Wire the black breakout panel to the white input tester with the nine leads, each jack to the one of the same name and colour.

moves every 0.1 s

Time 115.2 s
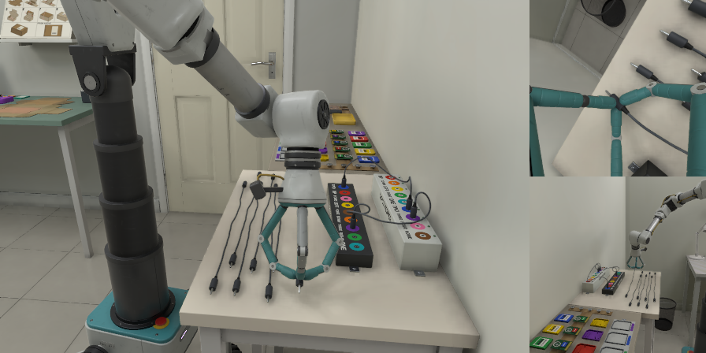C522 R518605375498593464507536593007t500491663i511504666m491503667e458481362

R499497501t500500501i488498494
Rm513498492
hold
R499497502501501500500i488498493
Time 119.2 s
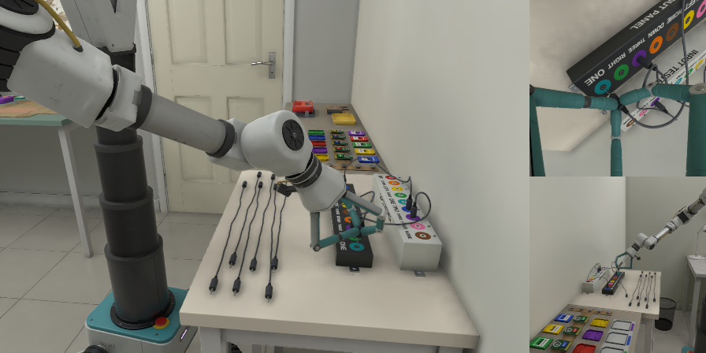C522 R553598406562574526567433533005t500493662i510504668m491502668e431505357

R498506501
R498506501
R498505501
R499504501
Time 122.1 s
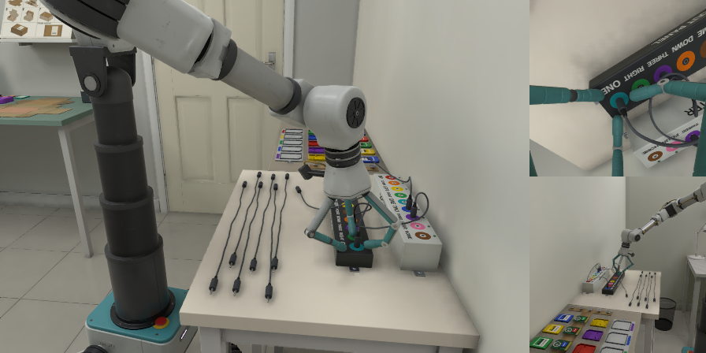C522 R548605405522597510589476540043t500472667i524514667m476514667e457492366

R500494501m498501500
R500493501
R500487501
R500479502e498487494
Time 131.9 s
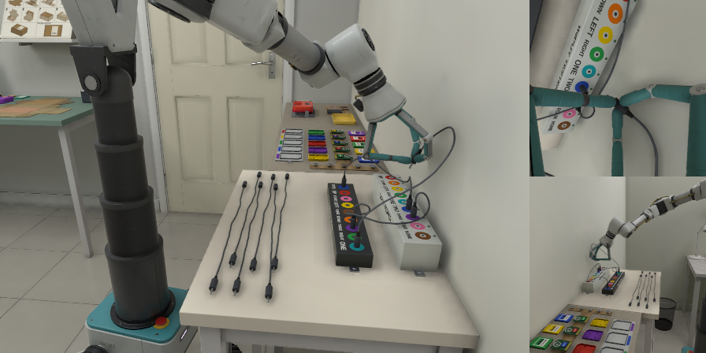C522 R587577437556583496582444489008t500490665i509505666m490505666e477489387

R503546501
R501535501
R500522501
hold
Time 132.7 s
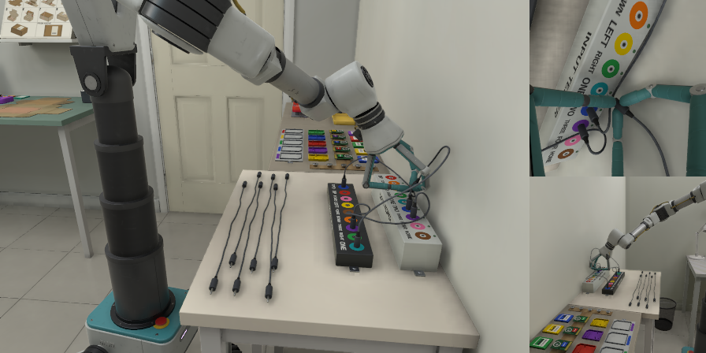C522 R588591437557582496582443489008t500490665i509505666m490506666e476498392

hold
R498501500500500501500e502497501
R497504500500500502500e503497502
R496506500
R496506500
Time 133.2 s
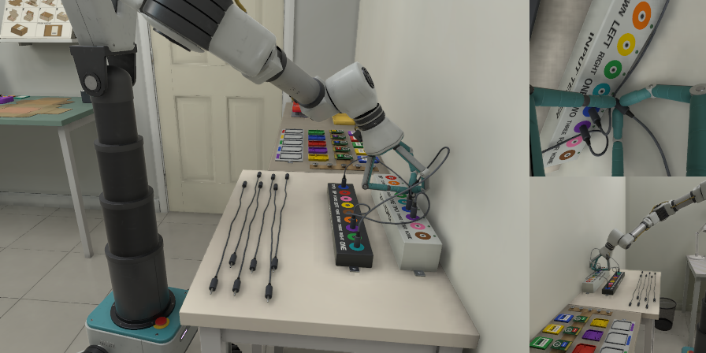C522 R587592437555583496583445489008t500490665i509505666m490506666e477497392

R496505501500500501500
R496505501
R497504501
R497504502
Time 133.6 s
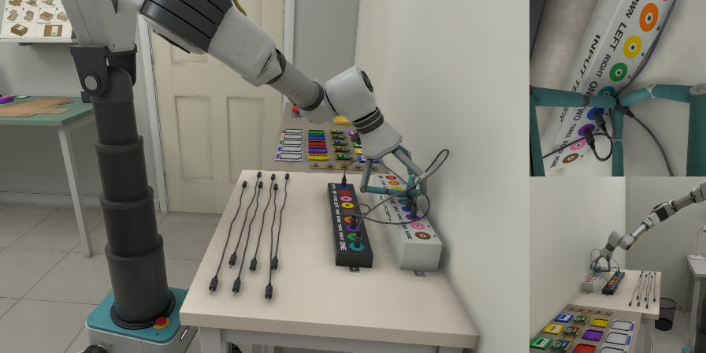C522 R586594437555584496583445489008t500490665i509505666m490506666e477498392

hold
hold
hold
hold
R498500501
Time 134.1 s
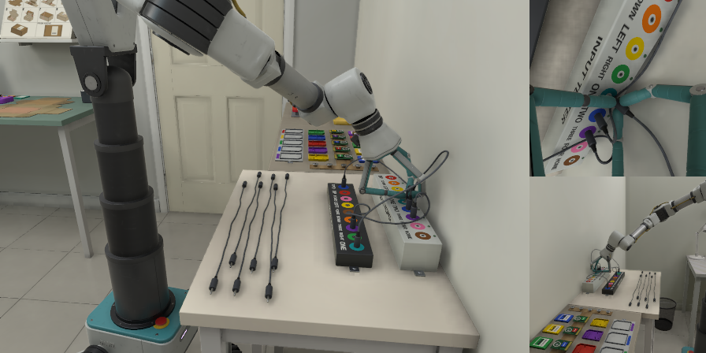C522 R586595437555584496583445489008t500491665i509505666m490506666e477498393

R497501501
R496501501
R494500501500500501500
R493500501500500506500
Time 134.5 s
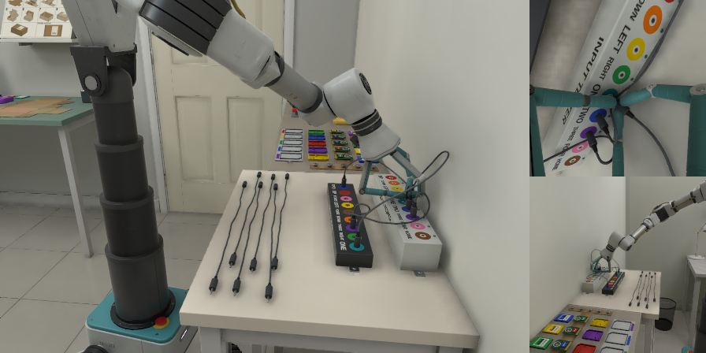C522 R586595437555584496583445489008t500491665i510505666m490507666e476499392

R493499501500500512500t500504498i489496494m510494494
R495498501500499516500
R497498500500499519500t500504498i488494494m511493495
R498498501500499520500
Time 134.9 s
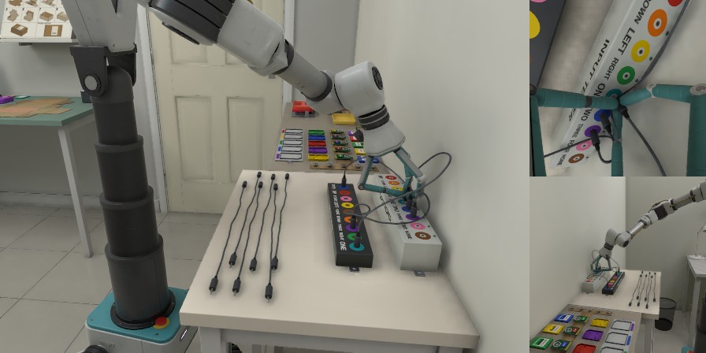C522 R584596437543590497590457490006t500494664i510505666m490504666e480494396

R498497501500499519500t500504498
R497499502500499514500t500505498m512495494
R497502502e509495518
R496505502500500504500
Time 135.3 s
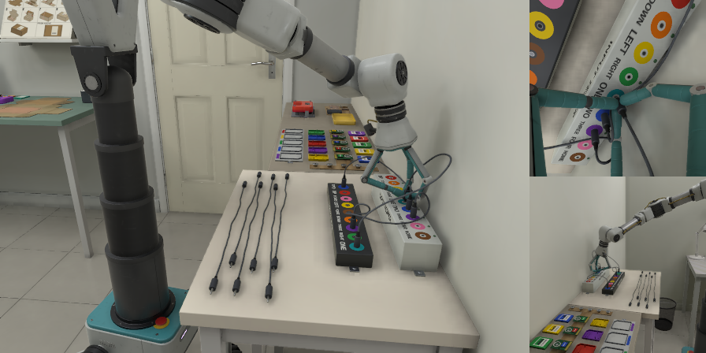C522 R582596437527596497596473490006t500494664i510504667m489504667e485491403

R496507501i487494493
R497509501
R497510501
Rm513495494
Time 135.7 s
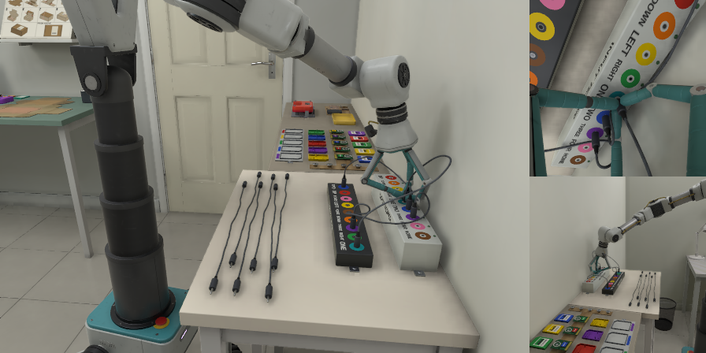C522 R582598437526597497596474490006t500495664i510505667m489504667e485491405

hold
hold
hold
R499502500500500503500
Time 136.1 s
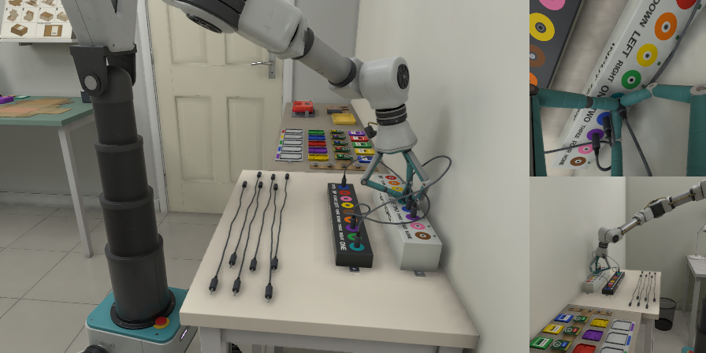C522 R582598437526597497596474490005t500495663i510505666m489505667e485491406

R500499500500500505500t500499500i492495496m509497496
R501498501500500505500t500494502i499500499m502501499
R500496501t500490504i503502501m498503501
R500492501t500491504i504503501m497504501
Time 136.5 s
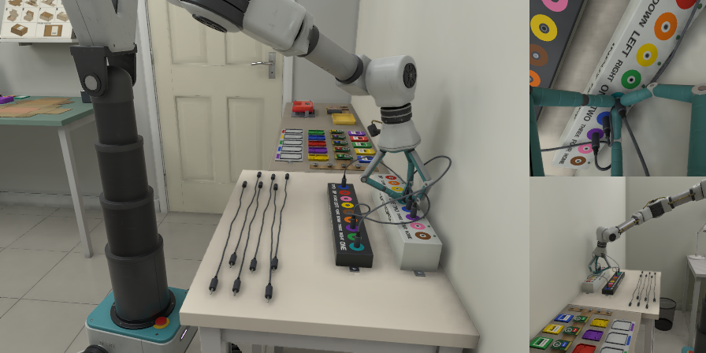C522 R582598437521598497597479490013t500487667i511506666m489505666e487491409

R500487501t500495502i504504502m497504502
R500483501500500500500t500499500i502502501
R499482500
R499486500i499499500
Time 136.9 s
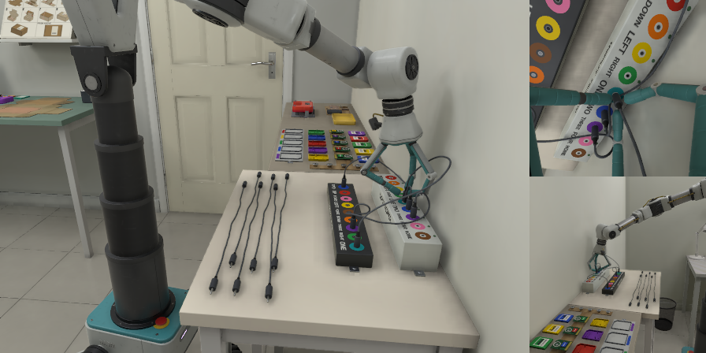C522 R582593437521598498597479490019t500484667i514508668m486508668e487489407

Rm500499500
hold
hold
R499498502
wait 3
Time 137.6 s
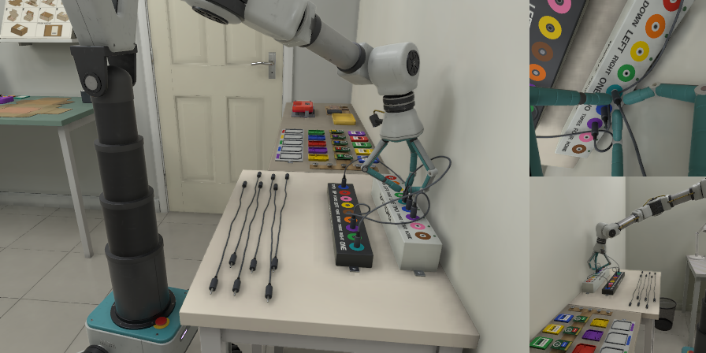C522 R582592437521598498597479490018t500484667i513508668m486507668e487488406

R498504501499500493500
R497508501499500488500
R496512501499500488500
R497510502e493507490
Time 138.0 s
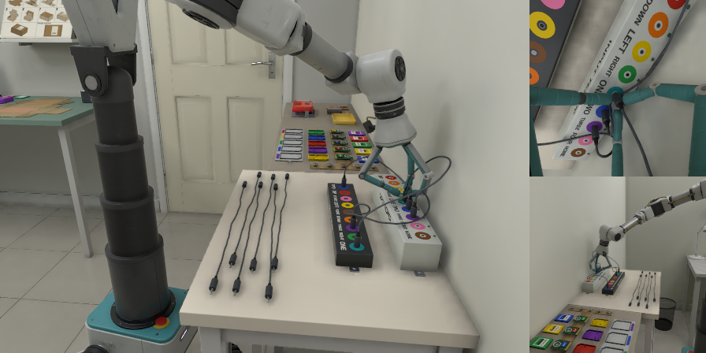C522 R582594437530595497595470490018t500484667i513507668m486507668e485490401

R498508502500500496500e498504498
R499506503
hold
hold
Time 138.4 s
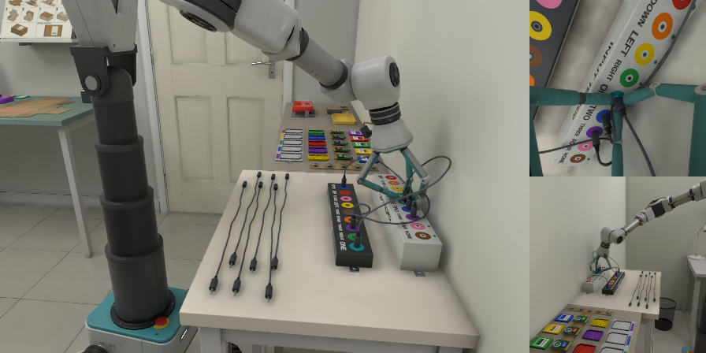C522 R582597437532595497594468490018t500484667i513507668m486507668e484491401

hold
hold
Rt500505500i495497500m505498500
hold
Rt500505500i495497500m505498500
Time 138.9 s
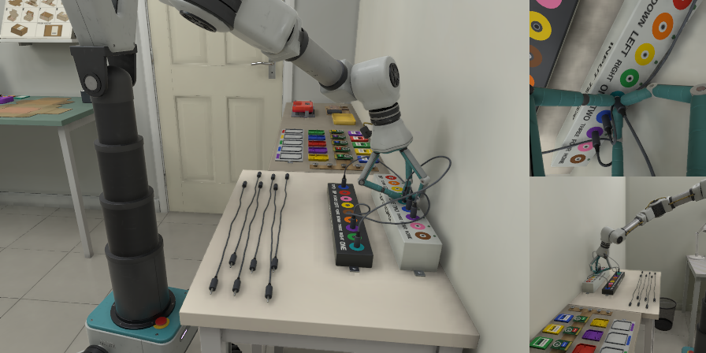C522 R582597437532595497594468490010t500489667i510505668m489506668e484491401

Rt500505500i500500499m500500499
Rt500505500
Rt500505500
Rt500501499i496498498m504498498
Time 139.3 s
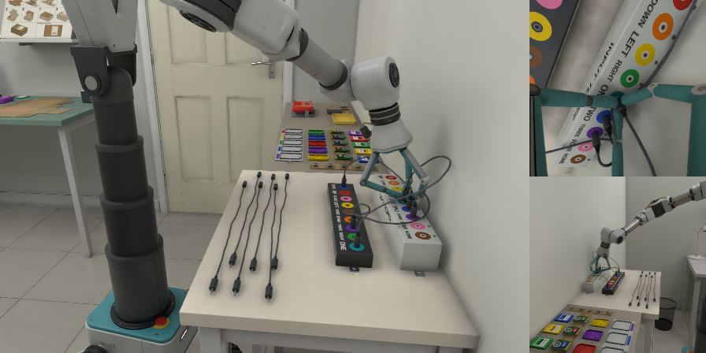C522 R582597437532595497594468490008t500494668i511506668m488507668e484491401

Rt500504496i491495496m509495496
Rt500508494i487493493m513493493
Rm513493493
Rt500508495
Ri488493493
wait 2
R499498501
R499496501
R499495501
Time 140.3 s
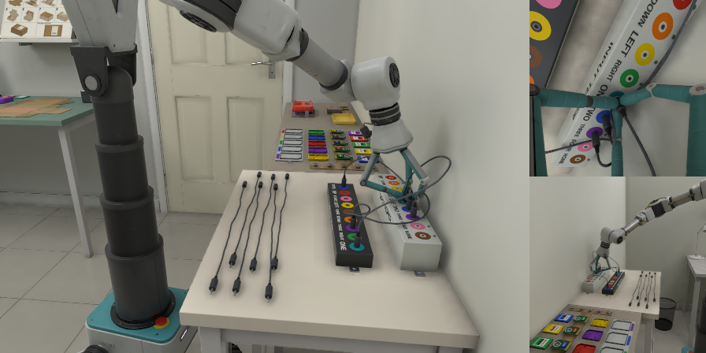C522 R582597437532595497594468490006t500494666i510505667m490505667e484491401

R499494501
R499493501
hold
hold
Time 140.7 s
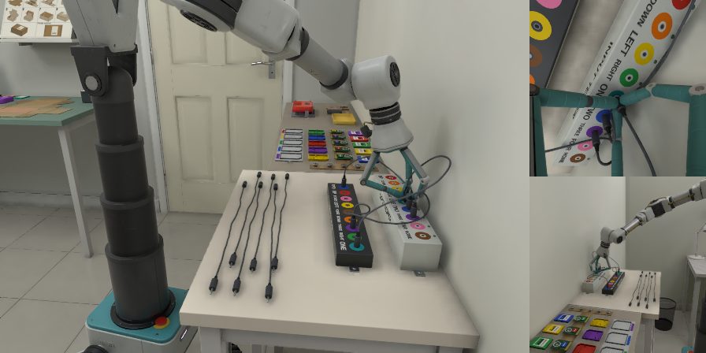C522 R582596437532595497594468490005t500494666i510504668m490505668e484490400

hold
R499494501
R498494501
R498494501
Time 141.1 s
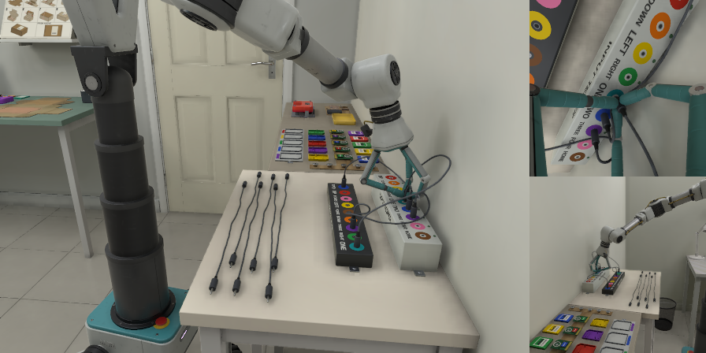C522 R583596437532595497594467490005t500494666i510504668m490505668e484490400

hold
hold
hold
R499500501
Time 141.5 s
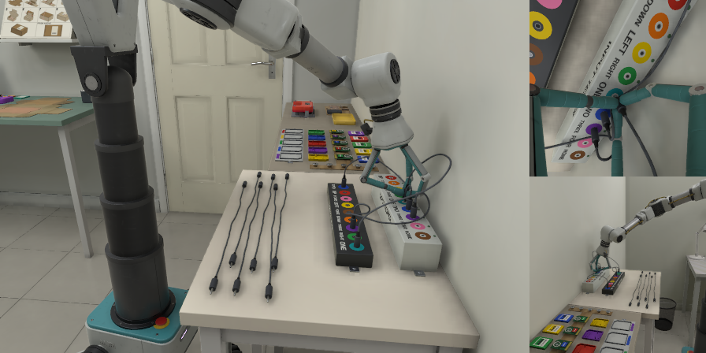C522 R583595437532595497594467490005t500494666i510504668m490505668e484490400

R499501501
R498502501
R498503501
R498503501
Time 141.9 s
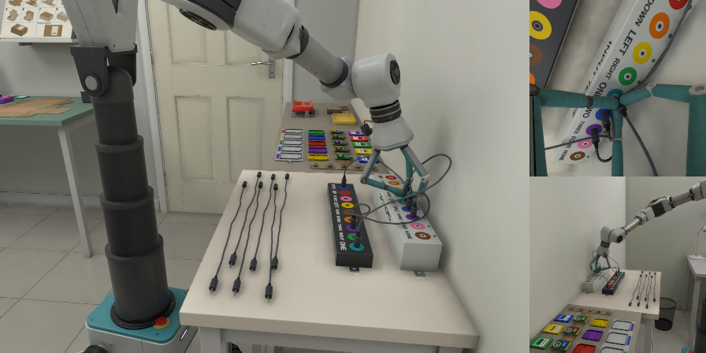C522 R583595437532595497594467490005t500495666i510505668m490505668e484490400

hold
hold
hold
hold
R498501501
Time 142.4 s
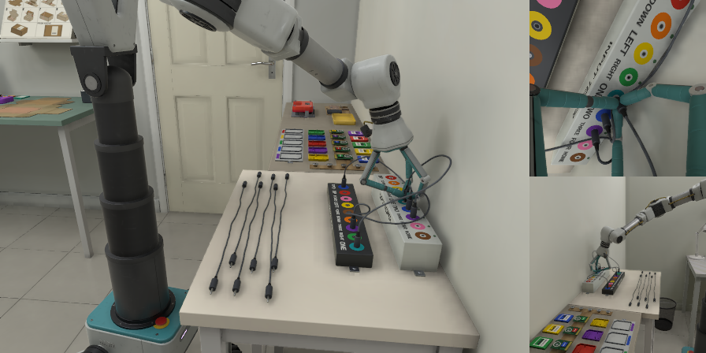C522 R582596437532595497594468490005t500495666i510505668m490505668e484491400

hold
R498501501
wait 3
R498501501
hold
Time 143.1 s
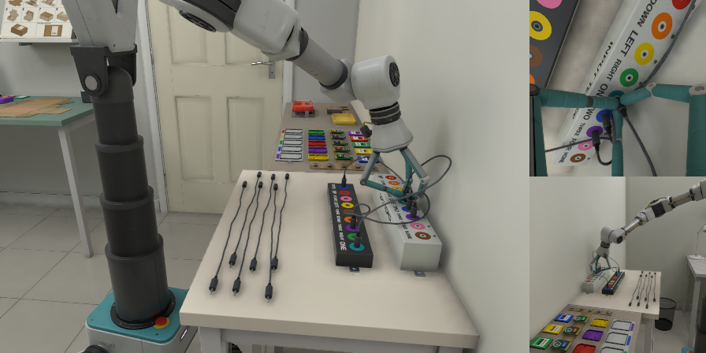C522 R582596437532595497594468490005t500495666i510505668m490505668e484491401

hold
R498501501
hold
Rt500505497i489495493m510494493
R498499501t500495500i498500497m501500497
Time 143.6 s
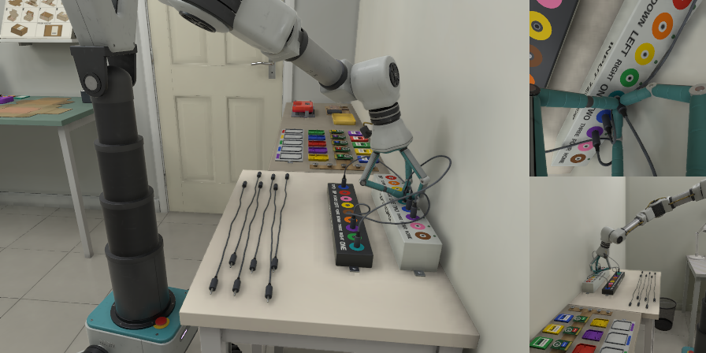C522 R582597437532595497594468490006t500495666i510505668m490505667e484491401

Rt500483501i509506499m491506499
R499498501t500480502i513508500m487508500
Ri513508502m487507502
R500496502i506504501m494503501
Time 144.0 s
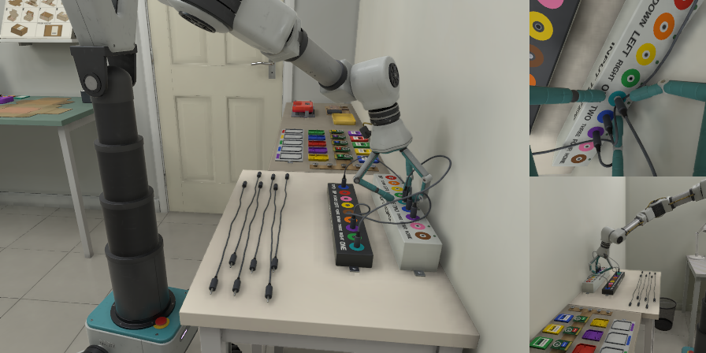C522 R582597437532595497594468490039t500474667i523513668m477513668e484491400

R501495501499500496500i501501500
R502491501499500491500
R503490498498500485500
R503490497498500481500
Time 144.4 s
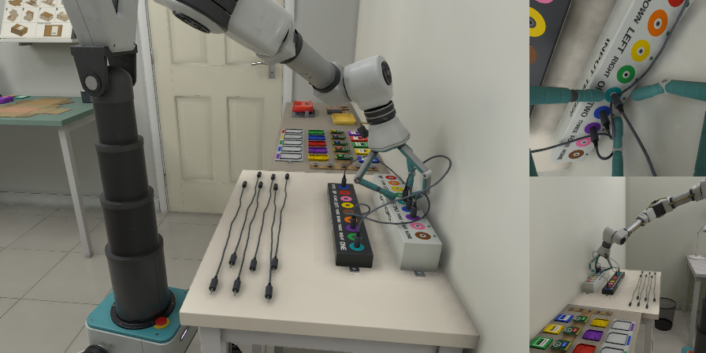C522 R584594437541591495591459491040t500474667i523513667m477513668e482491397

R502492496498500478500
R502493494498499477500
R501495494498499477500e476523479
R502495494499499478500
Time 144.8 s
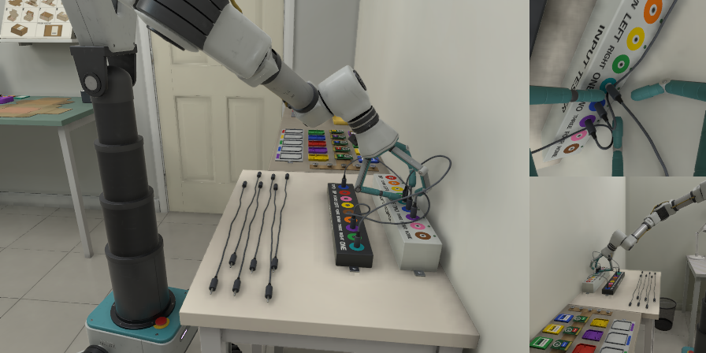C522 R586592434561579493579439492040t500474667i523513667m477513668e476497390

R503496496499499482500
R505497498
R507498499
R508499500
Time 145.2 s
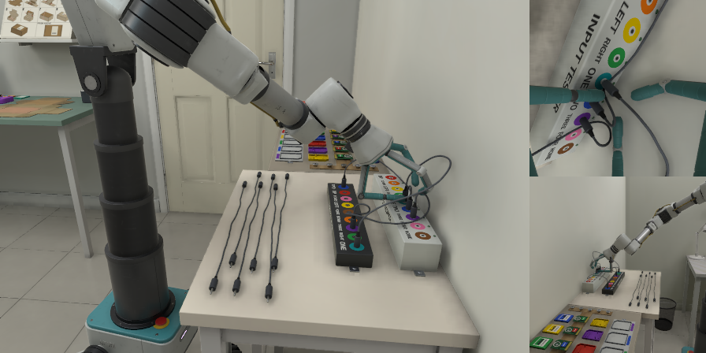C522 R588591433570571493571430493040t500474667i523513667m477513668e471502387

R509499500
R509498500
R507498501
Rm501501500
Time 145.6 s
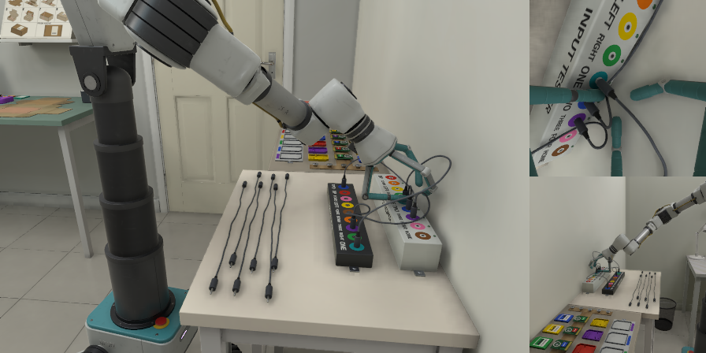C522 R590591433571570493570429493039t500474667i523512667m476511667e472502389

R504499500500500500500
Ri500502501
Rm501503501
Rm502504501
Ri500503501
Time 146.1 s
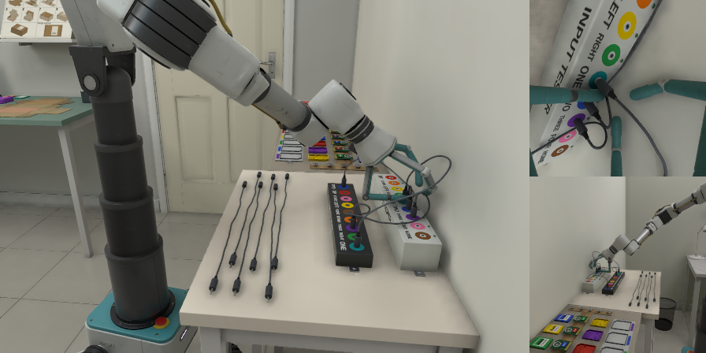C522 R590591433571570493569428493039t500474667i523512667m477511667e472503389

R501498501500500502500t500505500i496499501m505500501
R497497501500500504500
R493496502501500509500t500505500i495499500m505499500
R489496503501500514500t500501500i499501500m501501500e513474498
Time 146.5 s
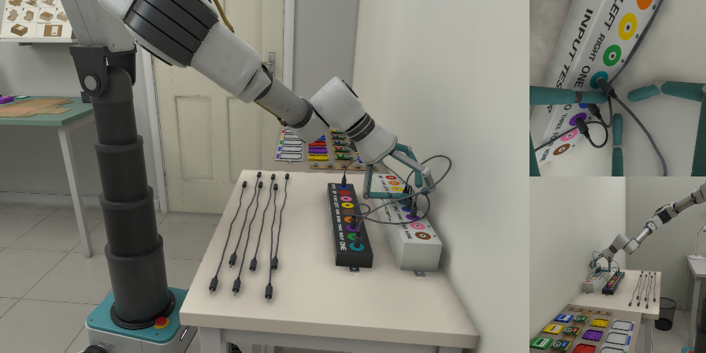C522 R589591433568573493572431492030t500480667i519511668m481511668e472502389

R487495506501500520500t500503499i496498498m504498498
R488495509502500523500t500506497i492495496m508496496
R491495511502500526500t500502500i498499500m502499500
R493496511502500527500t500501500i499499500m501499500
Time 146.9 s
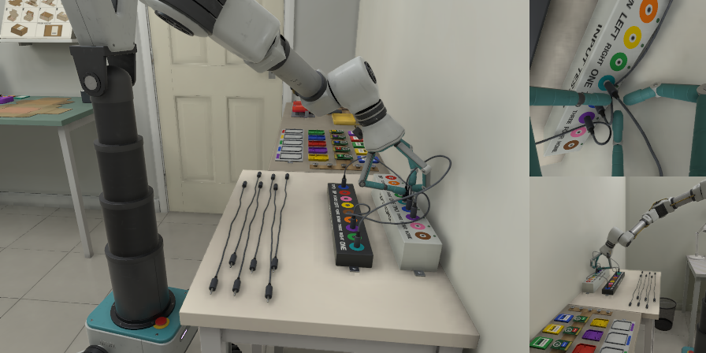C522 R585591435550587495586450491020t500483666i514508666m486508666e478492391

R495497510502500527500t500498502i502502502m498501502
R495499508503500527500i501501501
R496500507503500523500
R496500506
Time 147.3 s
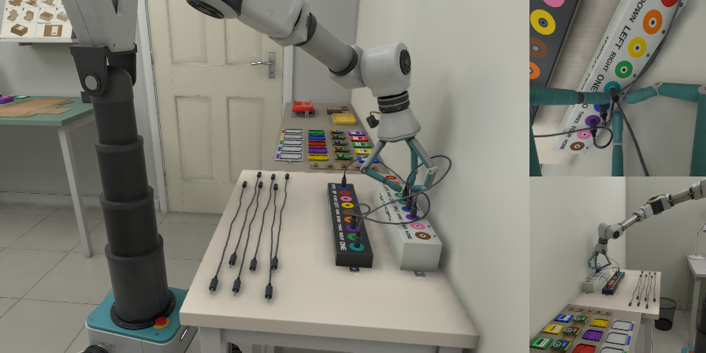C522 R583591437525597497596475490023t500482667i515509667m485509667e486486402

R496499504501500508500
R497499502
hold
hold
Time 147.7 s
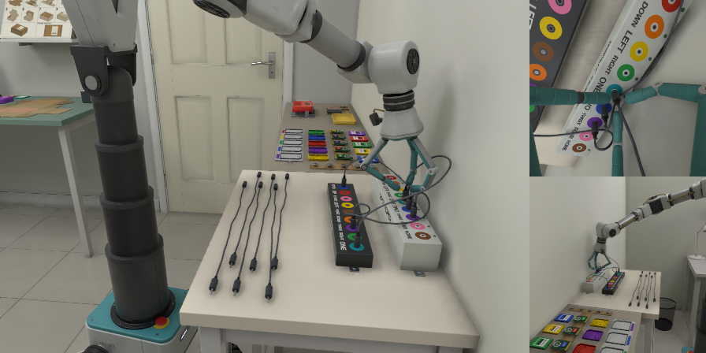C522 R582591437521598498597479490023t500482667i516509667m485509667e487486406

hold
Rt500505500i496497500m504498500
R498500501
Rt500505500i496498500
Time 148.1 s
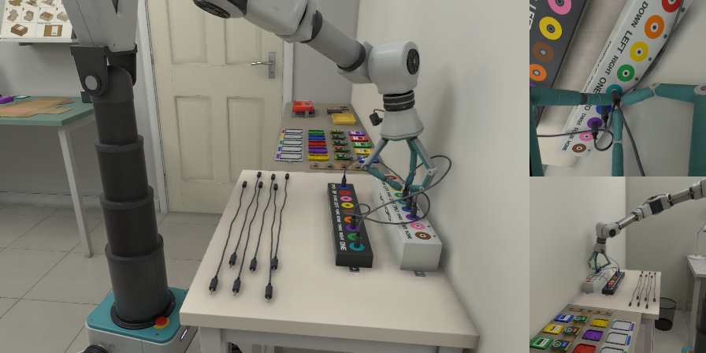C522 R582592437521598498597479490014t500487667i512507667m488507667e488486406

Rt500505500i496498500m504498500
Rt500505500i496498500m504498501
Rt500505500i496498500
R498501501t500505500i496498500m504498500
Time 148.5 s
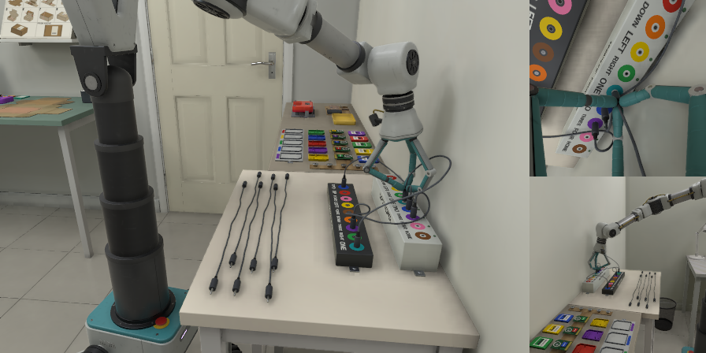C522 R582592437521598498597479490004t500493667i508505667m492505668e487486406

R498503502t500505500i496498500m504497500
R497505501t500501500i500499500m501499500
R498508501t500504497i495496497m505496497e501503506
R498510501t500507495i490494494m510494494
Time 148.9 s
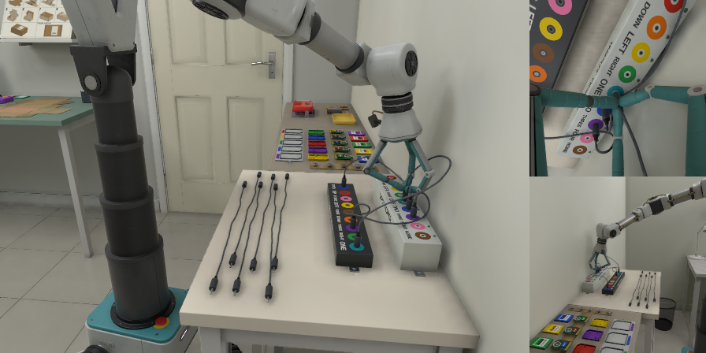C522 R582593437521598498597479490002t500495666i507505667m493505668e487486406

R498511501t500510494i488492492m512492492
R497511501t500509495
R497510501i488492493
hold
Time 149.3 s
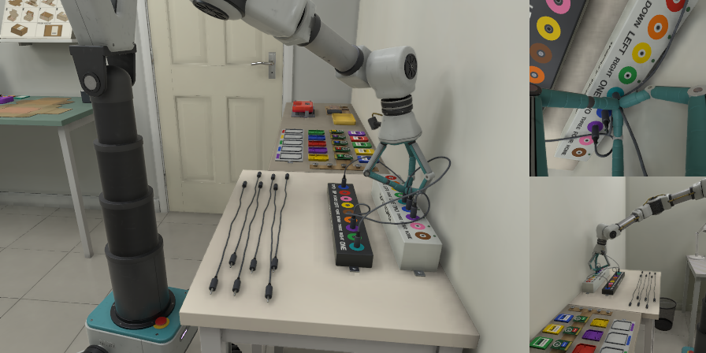C522 R582594437522598498597478490001t500496665i507505666m493505666e488487407

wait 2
R497507501t500507496m512493494
R497505501t500500499i495496497m505497497
R497503501t500485502i509504500m492504500
R497501501t500475502i518509501m483510501
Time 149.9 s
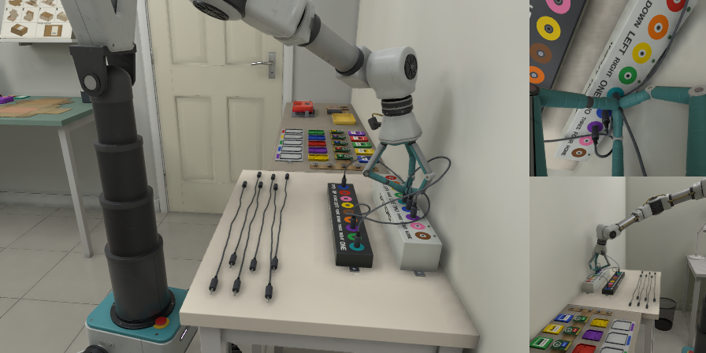C522 R582594437521598498597479490004t500493665i507505665m492505665e488487407

R497498501t500477503i520510503m481511503
R498493501i511506502m487507502
R498493501i503502500m496502500
R498492501
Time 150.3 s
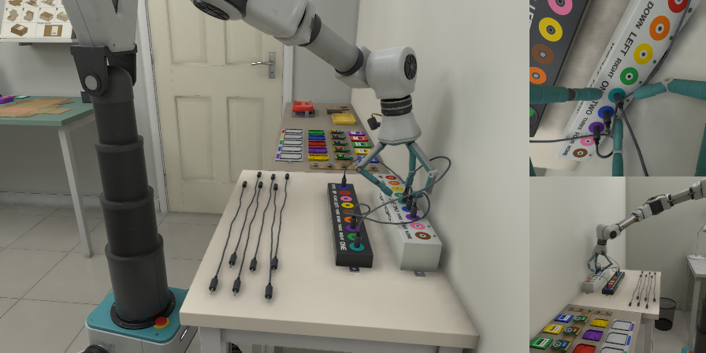C522 R581594437521598498597479490047t500470668i526515668m473515668e487486406

R499487501
R499478502
R497467503
R493457507500501501500e500474485
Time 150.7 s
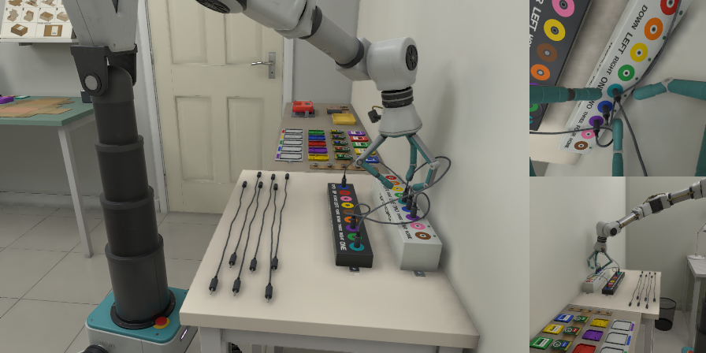C522 R581589438521598498597479490047t500470668i526515667m474515667e487484404

R484450515500503501500e501469482
R475450525501507503500
R465460534501513505500
R460473540502518507500
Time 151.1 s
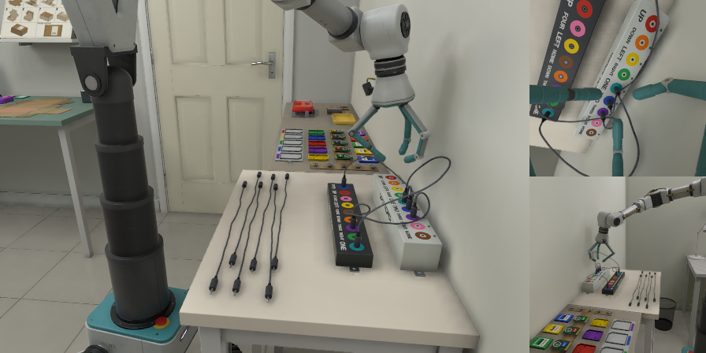C522 R575574443519598497597481484047t500470668i525515667m474515667e487474398

R457487543502522509500
R456497544503524509500e505498511
R455504545503524509500
R455507545504524509500
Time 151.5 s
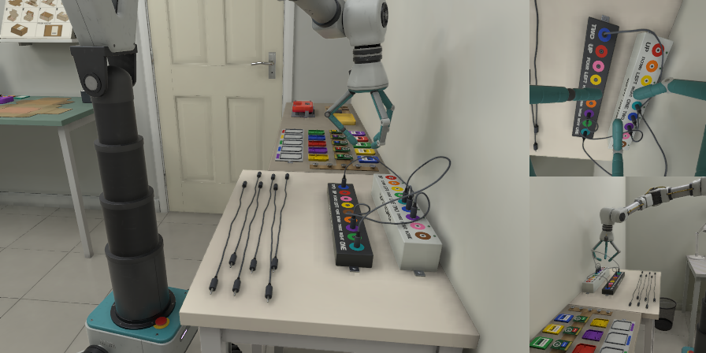C522 R562572456509599497591490461047t500470668i526515667m474515667e488473400

R455509545504524509500
R456510545505525508500
R456510545506525508500
R456511545506525507500e499515506
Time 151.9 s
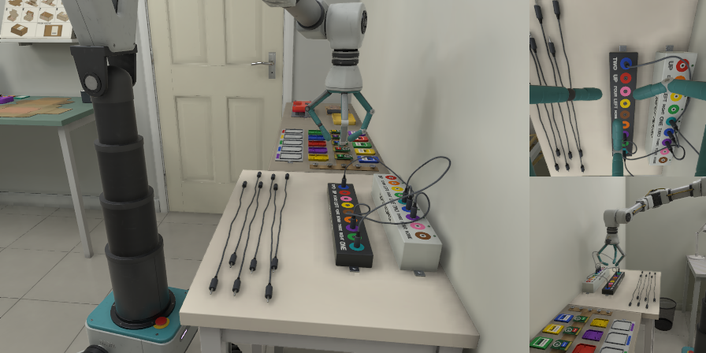C522 R547575470500600500579500438047t500470668i526515667m474515667e489477403

R456511544507525507500e498515504
R456510545507524507500
R456511544508524506500
R456511544508524506500
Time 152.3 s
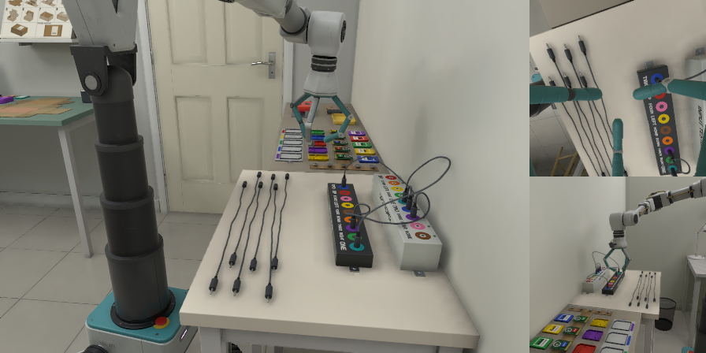C522 R534579484494599508560510420047t500470668i526515667m474515667e488482405

R457513543508525505500
R458515543509525504500e492526499
R459521542509525504500
R461527540509525503500
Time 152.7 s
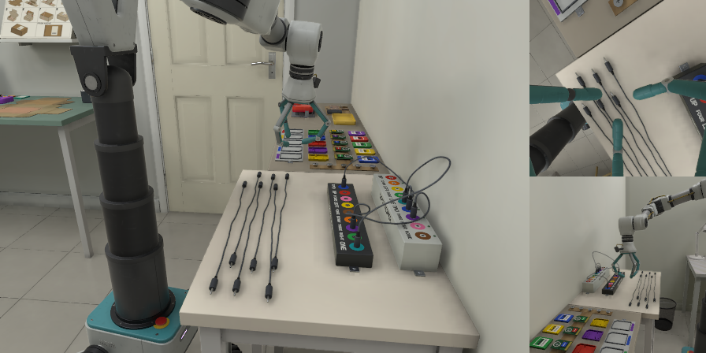C522 R521583498493598519536520409047t500470668i526515667m474515667e486489405

R465535535510524503500
R470541530510524502500
R478547523509523501500e467557497
R484548516509521501500e459564499
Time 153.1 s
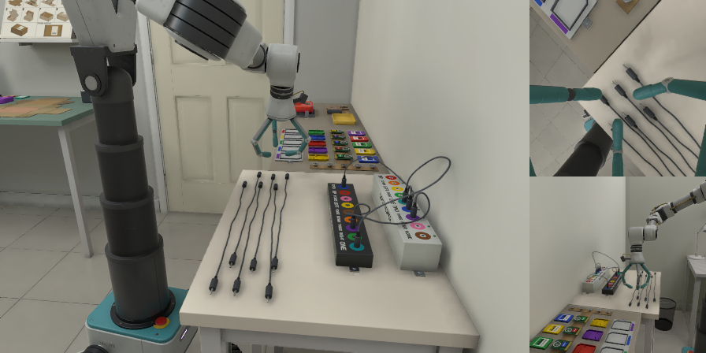C522 R512595508497595530511530405047t500470668i526515667m474515667e480503405

R491545510506516500500e458561502
R495539504504511500500e462550503
R498526502502506499500e474533503
hold
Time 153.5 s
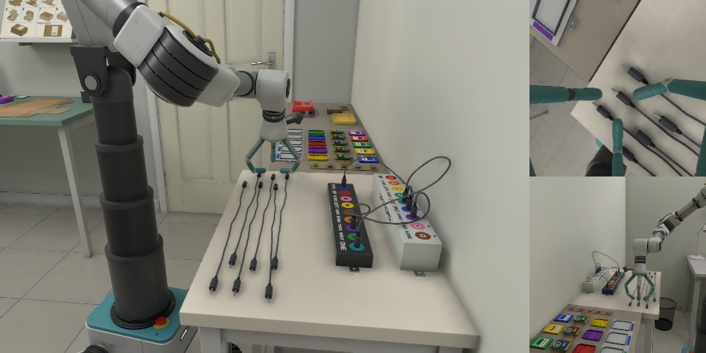C522 R510608511501594535497535406047t500470668i526515667m474515667e468520406

hold
hold
hold
hold
R499505500500502500500t500505500i496498500m504498500
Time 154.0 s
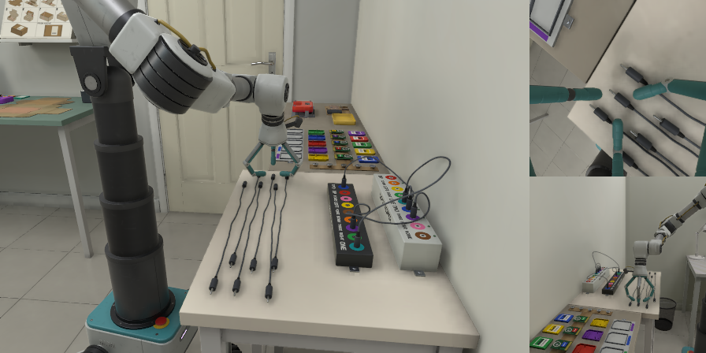C522 R510609511502593536497536407047t500470668i526515667m474515667e467522406

R499510499500505500500e489512502
R499513499t500505500i496498500m504498500e485516503
R499513500500505500500t500505500i496497500m504497500e484517505
R500509501t500505500i496497500m504497500e486515505
